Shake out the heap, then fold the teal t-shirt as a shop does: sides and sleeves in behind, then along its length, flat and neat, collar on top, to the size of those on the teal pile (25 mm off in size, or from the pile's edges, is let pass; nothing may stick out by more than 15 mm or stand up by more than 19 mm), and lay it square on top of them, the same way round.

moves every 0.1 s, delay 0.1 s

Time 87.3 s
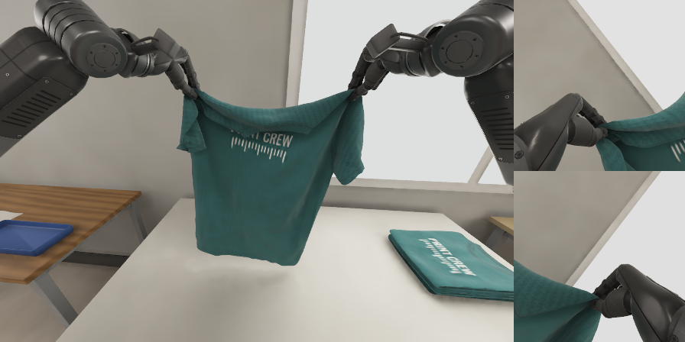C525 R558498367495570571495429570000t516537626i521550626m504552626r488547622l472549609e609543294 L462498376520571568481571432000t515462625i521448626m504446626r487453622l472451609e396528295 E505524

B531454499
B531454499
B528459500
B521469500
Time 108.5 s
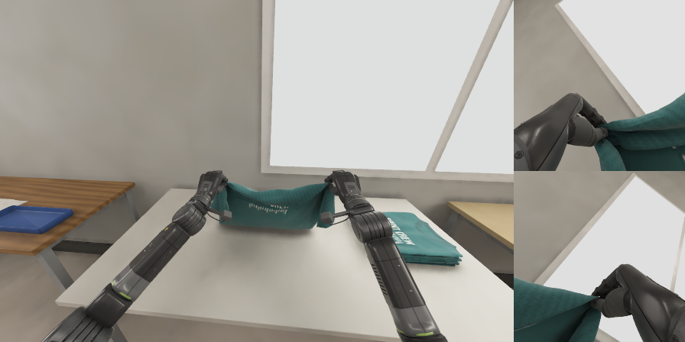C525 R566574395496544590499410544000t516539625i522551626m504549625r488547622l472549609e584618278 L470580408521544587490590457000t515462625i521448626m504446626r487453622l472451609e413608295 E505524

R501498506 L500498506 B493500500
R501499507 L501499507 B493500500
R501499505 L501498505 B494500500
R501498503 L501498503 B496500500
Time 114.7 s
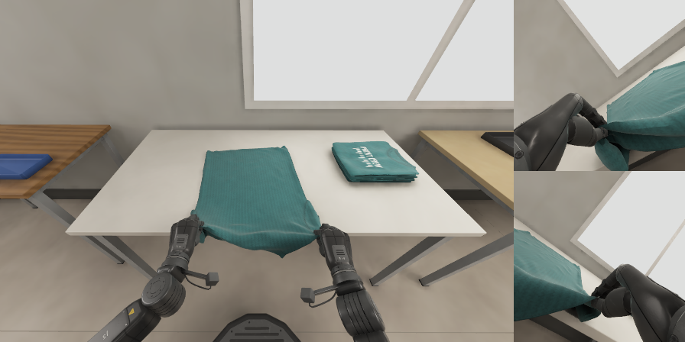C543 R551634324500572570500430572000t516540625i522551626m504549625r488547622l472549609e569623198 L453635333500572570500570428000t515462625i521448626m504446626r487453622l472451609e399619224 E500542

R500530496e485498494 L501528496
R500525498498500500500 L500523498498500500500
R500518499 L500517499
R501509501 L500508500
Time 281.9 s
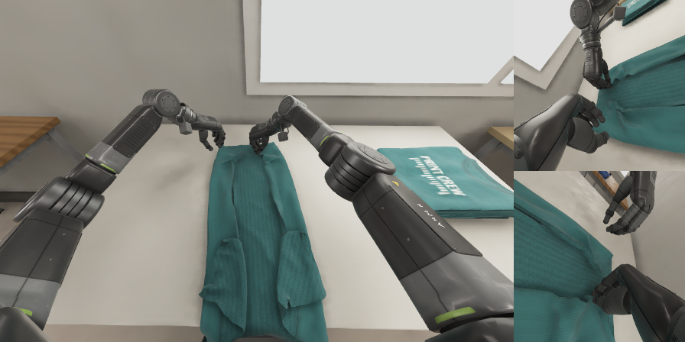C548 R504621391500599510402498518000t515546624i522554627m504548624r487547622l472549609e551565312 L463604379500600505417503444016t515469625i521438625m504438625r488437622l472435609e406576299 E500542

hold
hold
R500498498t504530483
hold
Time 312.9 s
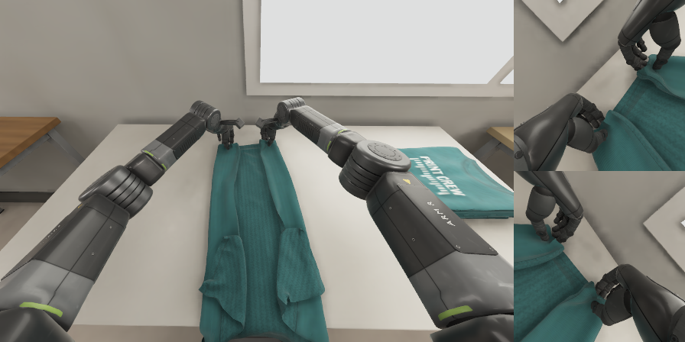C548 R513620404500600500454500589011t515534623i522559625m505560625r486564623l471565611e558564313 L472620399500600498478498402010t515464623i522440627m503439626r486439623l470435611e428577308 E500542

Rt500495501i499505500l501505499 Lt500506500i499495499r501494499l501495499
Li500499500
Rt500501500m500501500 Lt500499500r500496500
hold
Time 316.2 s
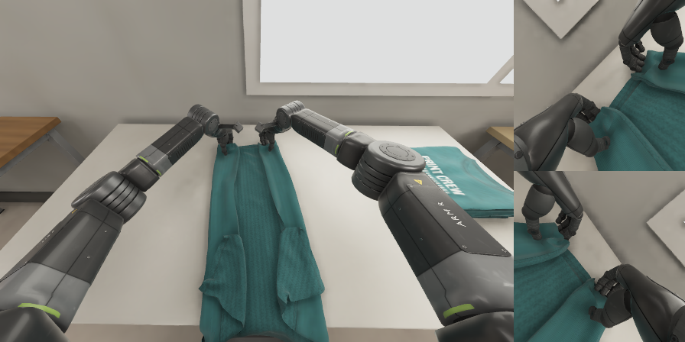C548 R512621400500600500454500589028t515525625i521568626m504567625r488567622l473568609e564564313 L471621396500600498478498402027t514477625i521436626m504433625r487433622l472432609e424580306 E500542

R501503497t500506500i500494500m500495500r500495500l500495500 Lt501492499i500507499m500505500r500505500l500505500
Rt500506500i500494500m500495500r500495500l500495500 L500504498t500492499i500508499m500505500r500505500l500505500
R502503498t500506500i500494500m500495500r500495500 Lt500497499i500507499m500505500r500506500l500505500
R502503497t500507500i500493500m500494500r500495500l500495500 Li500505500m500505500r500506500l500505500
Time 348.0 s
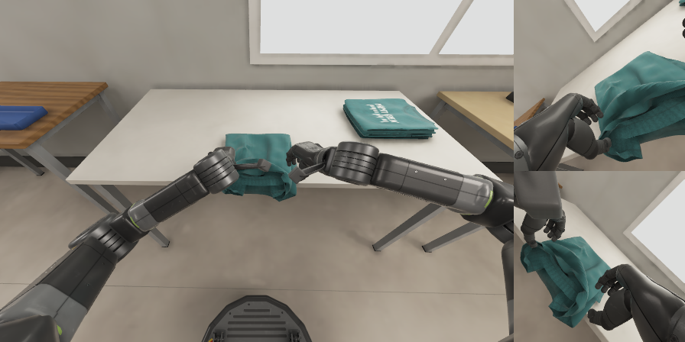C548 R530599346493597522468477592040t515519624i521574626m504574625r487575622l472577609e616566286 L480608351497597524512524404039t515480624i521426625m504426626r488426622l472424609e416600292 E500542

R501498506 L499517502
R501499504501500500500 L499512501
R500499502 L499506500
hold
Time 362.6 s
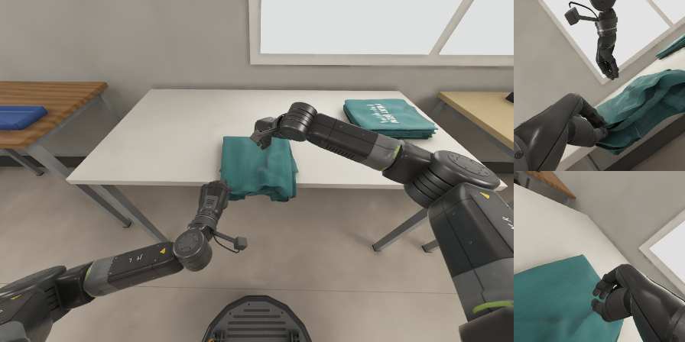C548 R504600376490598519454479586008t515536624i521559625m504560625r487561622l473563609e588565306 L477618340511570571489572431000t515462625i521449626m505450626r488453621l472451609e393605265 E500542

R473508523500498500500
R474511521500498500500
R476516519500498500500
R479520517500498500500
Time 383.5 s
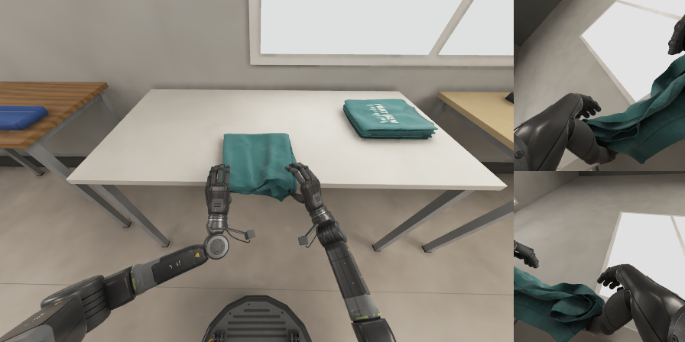C548 R528618353444520580501403525068t516506624i521588625m504590625r487591622l473586609e569632235 L475619354502524597499597476071t515496624i521409625m504410625r487409622l472406608e407617264 E500542

R499497498i500495500m500495500r500495500l500497500 L500497497t500492500i500503500m500499500r500505500l500506501
R499497498i500496500m500495500r500495500l500498500 L500496497t501476499i500505500m500498500
R499496499t500511501i500496500m500500499r500495500l500497500 L500496497t500495500i500504500m500503500r500503500l500503500
R499496499t500503500i500498500m500498500r500498500l499500500 L500496497t500499500m500505500r500504500l500504500
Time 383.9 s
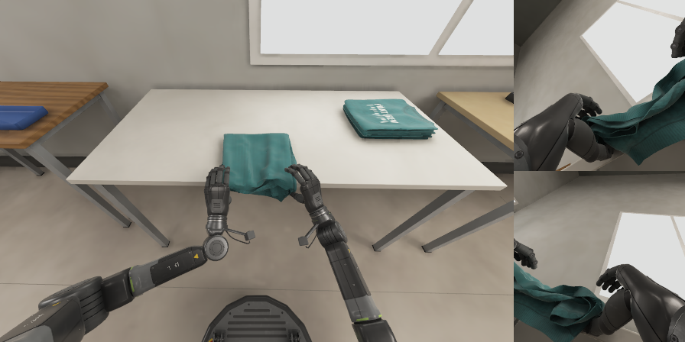C548 R528618352444520580501403525066t515501624i521581625m504582625r487583622l473582609e569632234 L475618353502524597499597476061t515491624i521415625m504414625r487416622l472414609e406616263 E500542

R500496499t500507500r500499500l500501500 L500496498t499501500m500505500
R500497499l500501500 L500496499t500487499i500504500m500500499r500504500l500503500
R500497499t501513499i500492499m500497499r500494500l500495500 L500496500t501476496i500509499m500503499
R499497500t500502500i499500500m500499500r500500499l500499500 L500496500t500499500i500501500m500501500r500500499l501500500
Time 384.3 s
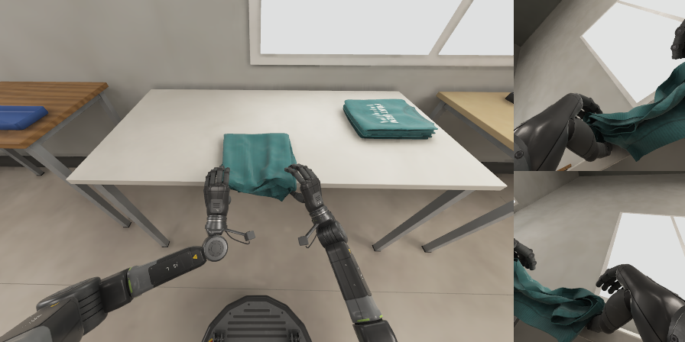C548 R528616352444520580501403525057t515508625i521579625m504580625r487580622l472582609e569632234 L475617352502524597499597476051t515486624i521421625m504420625r487420622l472419609e405616263 E500542

R499497500t500504500i500502500r500501500l500501500 L500496501t500507501i500497500r500498500l500498500e498497504
R499496501 L500496502r500498500
L500496502
R500497502 L501497502
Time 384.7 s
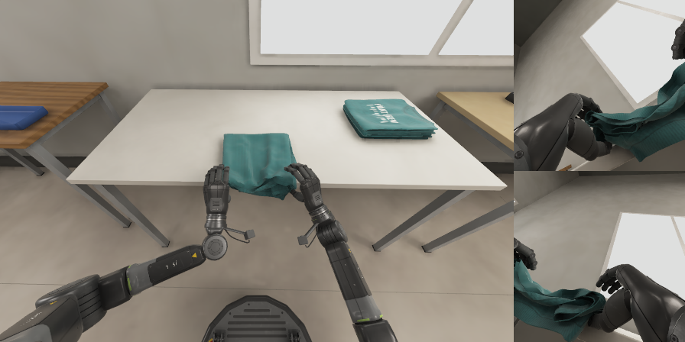C548 R527615352444520580501403525051t515513624i521579625m504579625r487580622l472582609e569632234 L475615353502524597499597476049t515485624i521421625m504420625r487420622l472418609e405615264 E500542

R500497502 L500497502
hold
L500498501
hold
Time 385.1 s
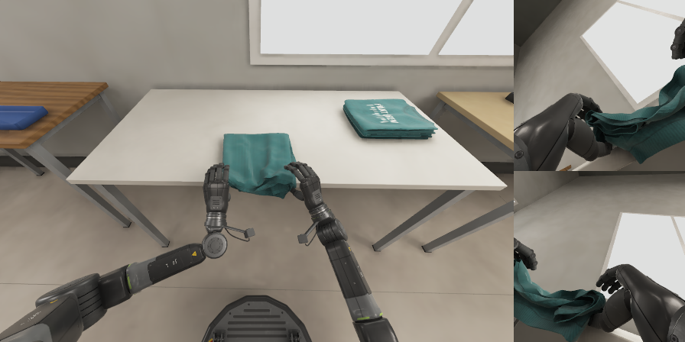C548 R527615353444520580501403525051t515514624i521580625m504579625r487580622l472582609e570632235 L475615354502524597499597476049t515485624i521421625m504420625r487420622l472418609e405615264 E500542

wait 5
R499501501t500506500i500495500m500495500r500494500l500494500 L502501500t500494500i500505500m500505500r500506500l500506500
R498502501t500511500i500489500m500489500r500489500l500489500 L504502501i500511500m500511500r500511500l500511500
R497503501t500505500i500498500m500499500r500494500l500495500 L505503501t500494500r500505500
R497502501t501515497i500493499m500497499r500495500l500496500 L505503501t500496500i500504500m500505500r500506500l500505500
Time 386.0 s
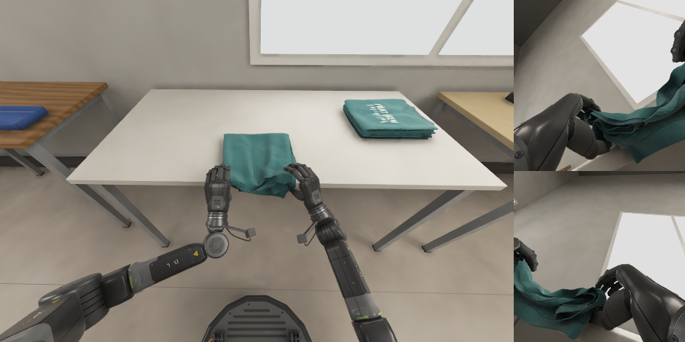C548 R527615353444520580501403525037t515520625i521573625m504572625r487572622l472574609e569632235 L476615354502524597499597476038t515481624i521428625m504428625r487428622l472426609e406616264 E500542

R497502501t500502500i500497500m500497500r500497500l500498500 L505503500t500496500i500502500m500502500l500502500
R497503501t500502500m500496500 L506503500t500496500
R497503500t499496501i500500501m500499501l500498500 L506503501t500495499i500503500m500502500r500505500l500504500
R497503500t501512498i500494499m500498500r500497500l500496500 L505503501t501483496i500509498m500505499r500506500l500506500
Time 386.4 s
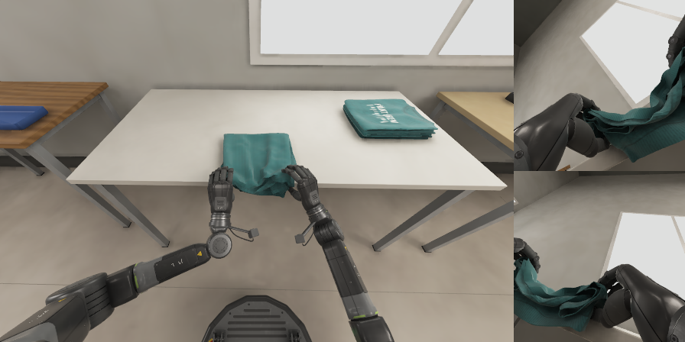C548 R526617354444520580501403525030t515525624i521569625m504570625r487569622l472572609e568632235 L478617354502524597499597476030t515476624i521432625m504431625r487431622l472429609e408617265 E500542

Rt500501500i500499500r500501500l501500500 Lt502477493i500513497m500508498r500506500l500506500
Rt500506499i500496499m500497499r500496500l501495500 Lt501485496i500509498m500506499r500504500l500505500
Rt500510498i500493499m500495499r500495500l500495500 Lt500497500i500503500r500504500l500504500
Rt501509498i500494499m500496499 Lt500503502i500501501r500504500l500504500
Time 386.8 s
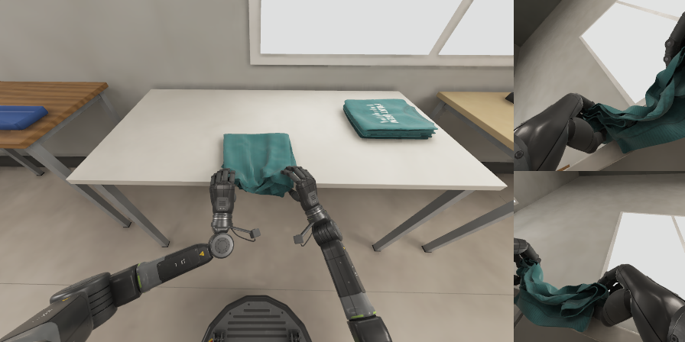C548 R525618354444520580501403525022t515530623i521566625m504568625r487566622l473568609e567632235 L479617354502524597499597476007t516461621i521440624m504438624r487438622l472436609e409617265 E500542

Rt500504499i500497500m500498500r500496500l500497500 Lt499504502m500501501r500504500
Rt500498500m500499500r500497500l500497500 Lt499504501i500501500l501503500
Rt500496501r500497500 Lm500501501r500503500l501503500
Rt500497501l500498500 Lm500502500
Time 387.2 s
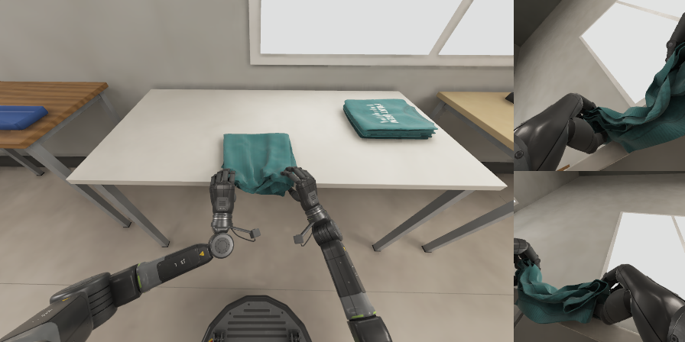C548 R525618354444520580501403525013t516535622i521562625m504564624r487561622l472563609e567632235 L479617354502524597499597476012t515466623i521440625m504439625r487442622l472440609e409617265 E500542

Rt500497501i500501500 Lt500501501m500501500
Rm500500501 Lt500501501i500500501
Rl500499500
Lr500501500l500501500
Rt500499501r500499500 Li500501500m500501500r500502500l500502500
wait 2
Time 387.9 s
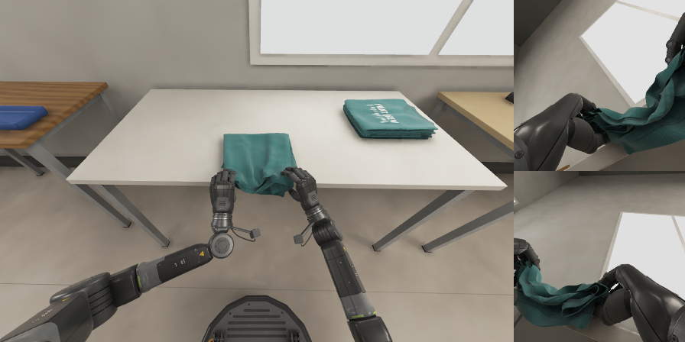C548 R525618354444520580501403525018t515531624i521563625m504564625r487559622l472561609e567632235 L479617354502524597499597476013t515468624i521441625m504440625r487446622l473444609e409617265 E500542

Lm500501500
Rt500503499i500498500m500499499r500499500l500499500 Lt500497500i500502500
Rt501513496i500493499m500496499 L500500500t501487496i499507498m500504499
R500500500t502524491i499488497m500493498 Lt503475491i499513495m500507497r500501500l500501500
Rt503529487i499485494m500491497 Lt504469486i499517493m501510496r500502500l500502500
Rt503525488i499486494m500493497r500499500l500499500
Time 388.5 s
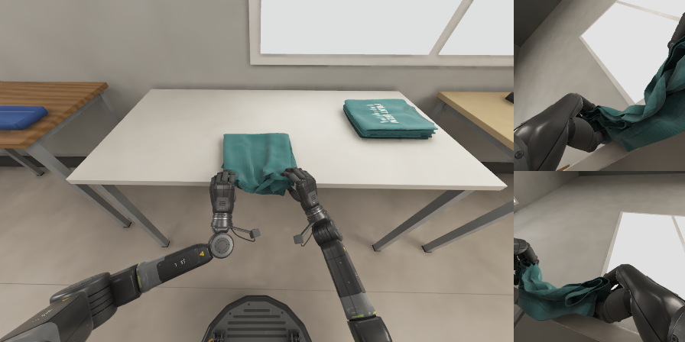C548 R525618354444520580501403525006t516539622i521558624m504561624r487558622l472560609e567632235 L479618355502524597499597476005t515463623i521444625m504443625r487446622l473444609e409617265 E500542

Rm501494498r500498500l500498500 Li499516493
R500500500i500485495m501493498 L501500499t504471486i499517493m500510496r500501500l500501500
Rt503524488i500484494r500498500 L501501499r500501500l500501500
Rr500498500l501498500 Lt504470486i499518493
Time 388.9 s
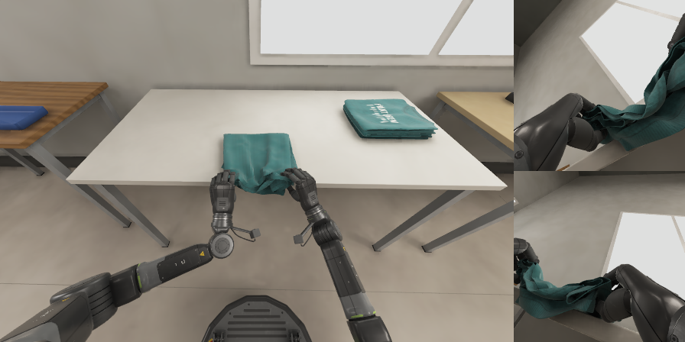C548 R525618354444520580501403525003t516541622i521559624m504559624r487557622l472558609e567632235 L479618354502524597499597476004t515462623i521444625m505443625r487448622l473446609e409617265 E500542

R500500499t503525488i498483494m500492497r500497500 L500500500m500511496r500502500l500501500
R500501499 L500500500t503469485l500502500
Rt503526488l500499500 L500501500i496518492m501512495
Rt503527487i500482493m500492497r500498499l500498500 Lr500501500
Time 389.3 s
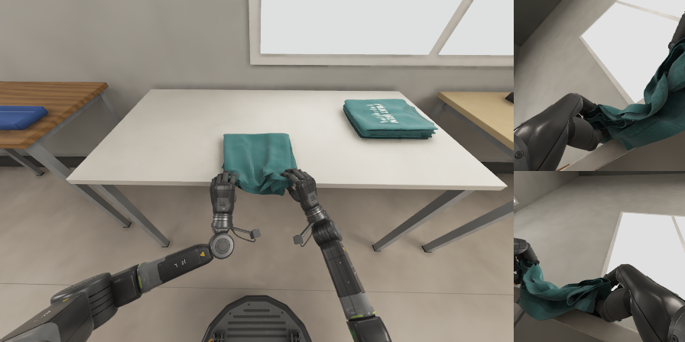C548 R525618354444520580501403524003t516541622i520558625m504558624r487555622l473556609e567632235 L479618354502524597499597476004t516463624i524444625m503443626r487450622l473448609e409617265 E500542

R500500500 Ll500501500
Ri500481492m500491496r500497499l500498500 L500500500i495518492
Rt503528486
hold
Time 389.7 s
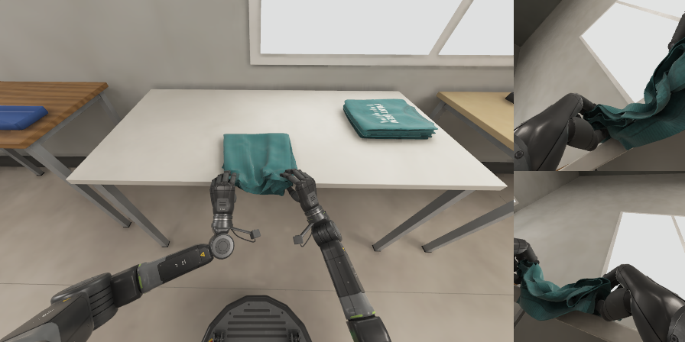C548 R525619354444520580501403525002t517541623i522558625m503558625r487554622l473554609e566632235 L479619354502524597499597476004t516463624i522444625m505444626r487451622l472449609e409617265 E500542

Rm501491496 Li498519492
Ri497481492 Lt504468485
hold
hold
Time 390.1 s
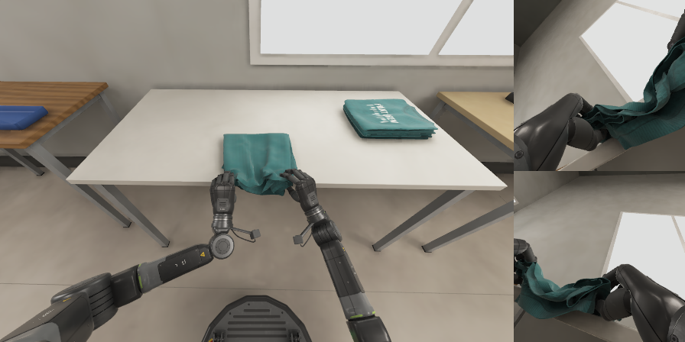C548 R525619354444520580501403525002t517541623i522558626m504558625r487553622l473554609e566632235 L479619354502524597499597476003t515462624i516444625m504444625r487451622l472449609e410617265 E500542

R501498500 L499497500499500500500
R502495500498500500500 L498494500498500500500m500511495r500501500
R503492501496500500500 L496491501496500500500
R504490501495500500500 L495490502495500500500
R504489502495500500500 L495489502495500500500i503520491
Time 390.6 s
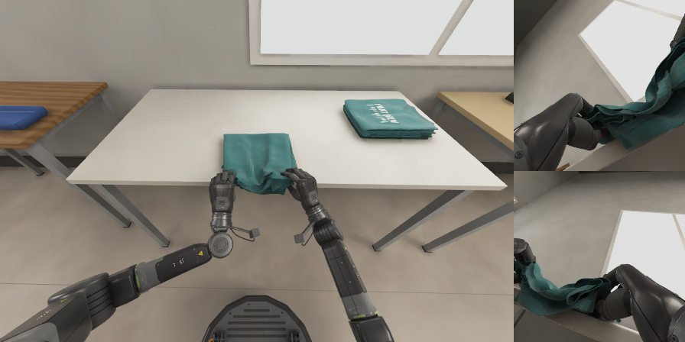C548 R526617354444522580501404527002t517541623i522558626m504558625r487553622l473554609e569632235 L478617355502527596499596473003t515462624i516444625m503445625r487451622l472449609e408617265 E500542

R505488502495500500500 L495489502495500500500
R505488502495500500500 L495488502495500500500t504468484i500521491l500501500
R504489501496500500500 L495489502495500500500i492518493m502512495
R503491501496500500500 L496490501496500500500
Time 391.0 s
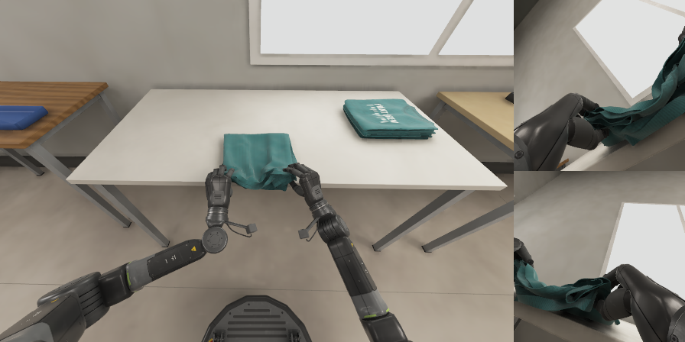C548 R527613355444528578501406534002t517541623i522558626m504557625r487553622l473554609e576630237 L476613355502534594499594466003t518463624i528445625m503444626r487452622l472449609e405615265 E500542

R502493500 L497492501i497520491
R502495500 L498495500499500500500i503521491r500501500
Lt503467484
Lm499512494l500501500
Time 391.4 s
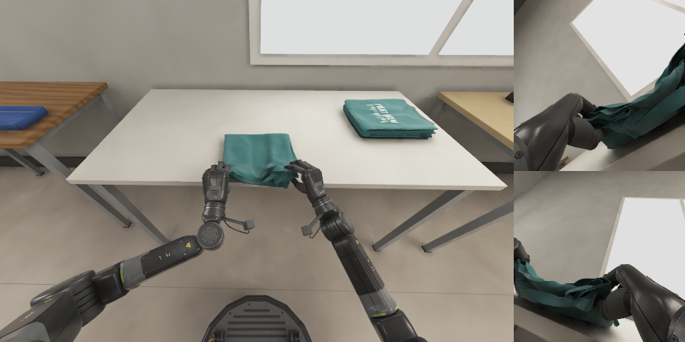C548 R528611355444530577501407537002t517541623i522558626m504557625r487553622l473554609e580629238 L475611356502537593499593463003t519463624i525445626m505445626r487452622l472450609e404614265 E500542

hold
Lm500512494
Lt500466483
R500499499499501500500
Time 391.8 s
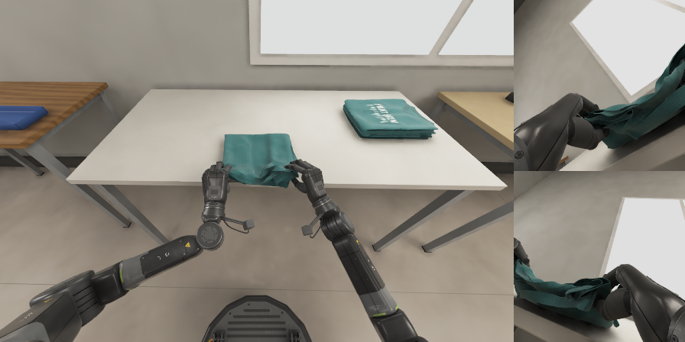C548 R528611355444530577501407537002t517541623i522558626m504557625r487553622l473554609e580629238 L475611356502537593499593463002t520463624i527445626m503446626r487453622l472451609e404614265 E500542

hold
R500499499500500500500
hold
hold
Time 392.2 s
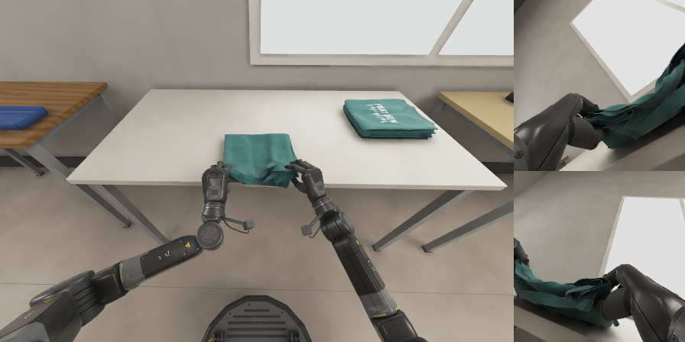C548 R528611355444531577501407538002t516541623i522558626m504557625r487553622l473554609e580629238 L475611356502537593499593463002t520463624i527445626m504446626r487453622l472451609e404614265 E500542

R500499500
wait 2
R499494501497500500500 L501494501497500500500
R499487502495500500500 L501488502495500500500
R499480503492500500500 L502480504492500500500e499493511
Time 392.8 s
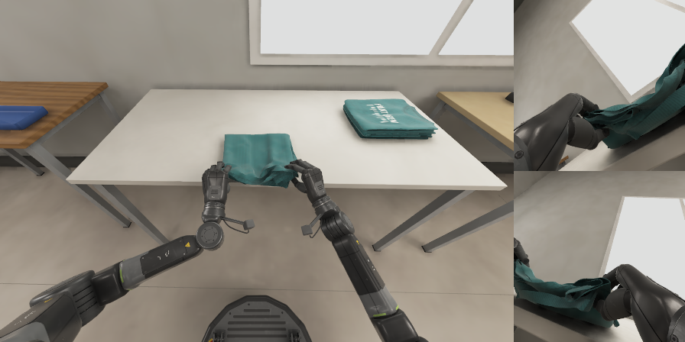C548 R528611355444531577501407538002t516541623i522558626m504557625r487553622l473554609e581629238 L475611356502538593499593462002t520463624i527445626m504446626r487453622l472451609e404614265 E500542

R498476504489500500500 L502475505489500500500e499490516
R498473506488500500500 L502473506487500500500e500489519
R499472507487500500500 L501472506487500501500e502488520
R500473507487500500500e542460538 L501473507488500501500e503487522
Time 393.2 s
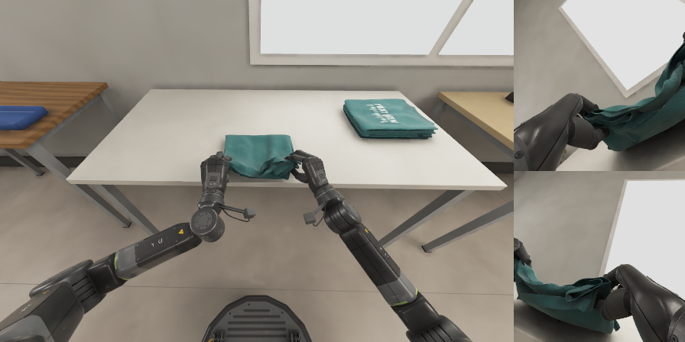C548 R527602357444541572501414550002t516541623i522558626m504557625r487553622l473554609e596621247 L476602358502551586500586449002t520463624i527445626m504446626r487453622l472451609e403610271 E500542

R501473508488500500500e535458537 L500472508488500500500e504485524
R501475509488500500500 L500474509488500500500e505483525
R500474509488500500500 L500473510488500500500
R500474510488500500500 L500473511488500500500
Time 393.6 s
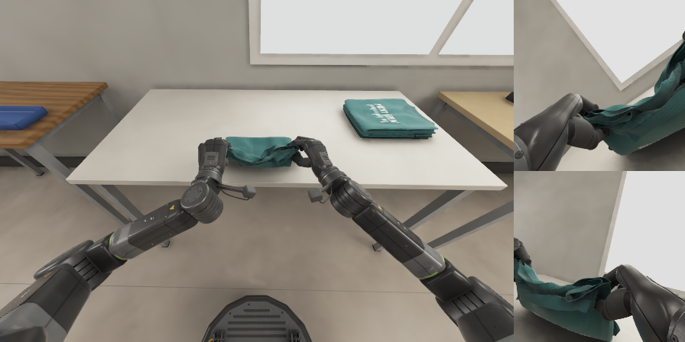C548 R527592360444552564501423564002t516541623i522558625m504557625r487553622l473554609e609606262 L476592361501565576499576435002t520463624i527446626m504446626r487453622l472451609e405605280 E500542

R500474510488500500500 L500474510488500500500
R500473511488499500500 L500473511488500500500
R500474511488499500500 L500474511488500500500
R500474511488500500500 L500474512488501500500e510474525
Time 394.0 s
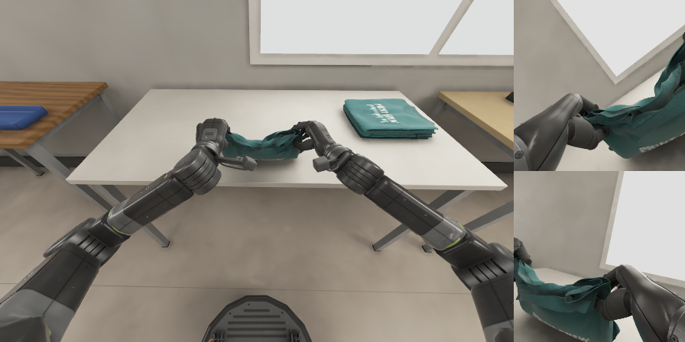C548 R527583364443562554502435576002t516541623i522558625m504557625r487553622l473554609e614592273 L476583365501576565499565424002t519463624i527446626m504446626r487453622l472451609e409597289 E500542

R500475511487500500500 L499475512487500500500
R500475512487500500500m501491496 L499474512487500500500
R500475513488500500500i498480492l500499500 L500475512488500500500
R500479510490500499500e495476517 L500479510490500500500
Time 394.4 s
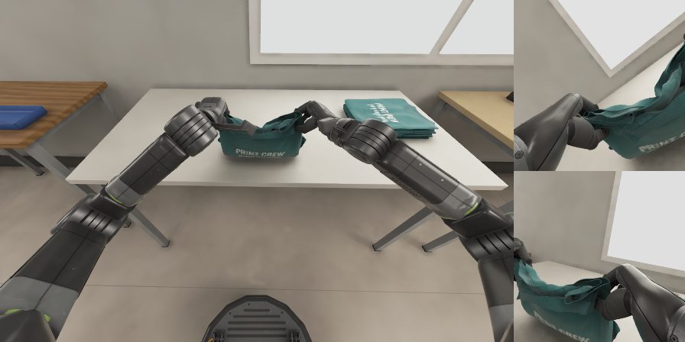C548 R528575368443570544502448585002t516541623i522558626m504557625r487553622l473554609e614579282 L476575369501585552499552415002t519463624i527446626m504446626r487453622l472451609e413587299 E500542

R499484507493500499500e496481512 L500485508493500500500
R499490503496500500500t503529485m500490496r501498500 L500491503
L499495500499500500500
hold
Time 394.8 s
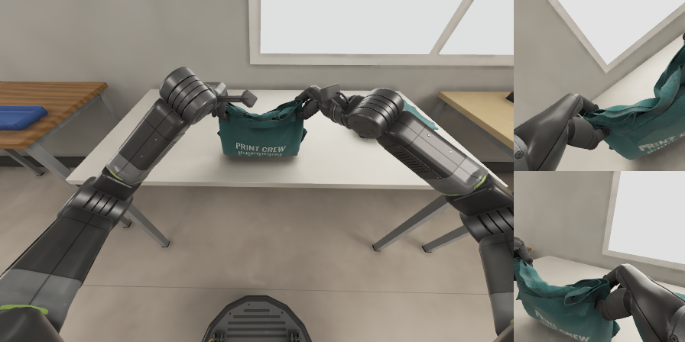C548 R528568372443575534502459591002t516540623i521557626m504557625r487553622l472553609e612572288 L476568373500591541498541409002t519463624i527446626m504446626r487453622l472451609e417580304 E500542

hold
Rt504530485
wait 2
R499498498
Rr500498499l500499500
Rm501490496
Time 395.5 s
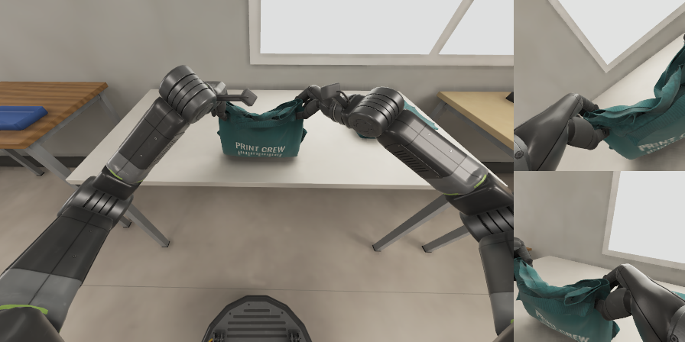C548 R527568372443575534502460591002t516540623i521557626m504557625r488552622l472553609e612572288 L476568373500591541499541409002t519463624i527446626m504446626r487453622l472451609e417580304 E500542

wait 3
L499498498
Ri499480491
hold
L499499499
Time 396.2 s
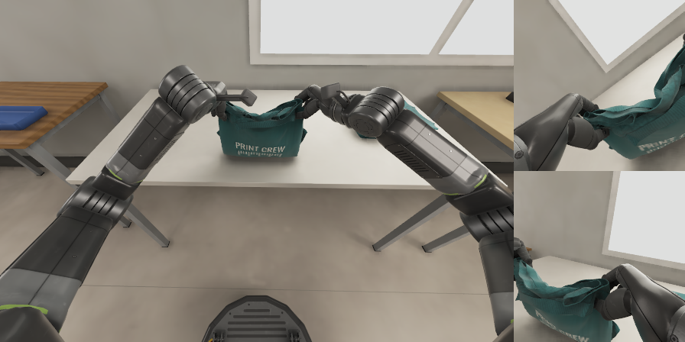C548 R527568372443575534502460591002t517540623i527556626m504557626r487552622l472552609e612572288 L476568373500591541499541409002t519463624i527446626m504446626r487453622l472451609e417580304 E500542

Rt502531484i491484493m500489495
Rt502532484
Ri492483493
Ri496481492
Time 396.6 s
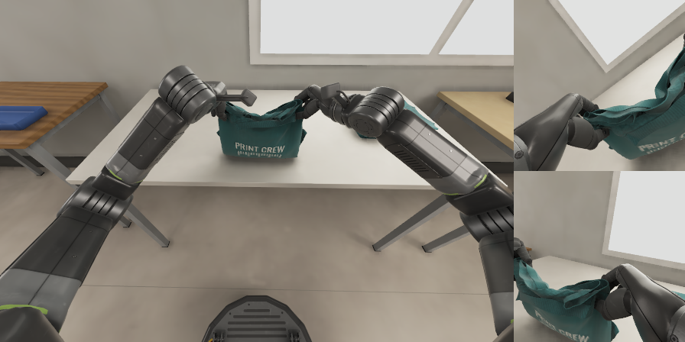C548 R527568372443575534502460591002t515540623i523556626m504557626r487552622l472552609e612572288 L476568373500591541499541409002t519463624i527446626m504446626r487453622l472451609e417580304 E500542

Rr500498500
Rm501488495r500497500l500499500
hold
Ri491484493
Rt503533484
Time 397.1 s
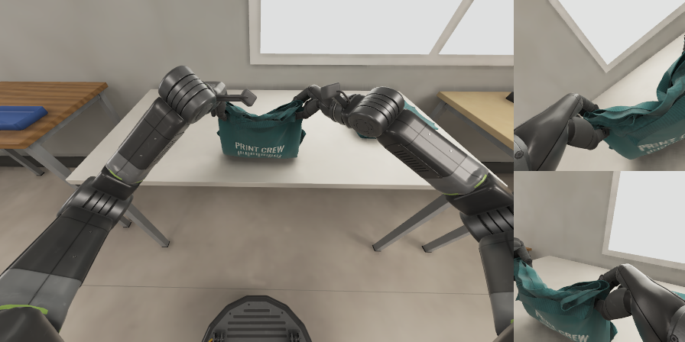C548 R527568372443575534502460591002t516539624i529554625m504558627r487551623l472551609e612572288 L476568373500591541499541409002t519463624i527446626m504446626r487453622l472451609e417580304 E500542

hold
Ri493482492m501488494
hold
Ri494481491
hold
Ri496480491
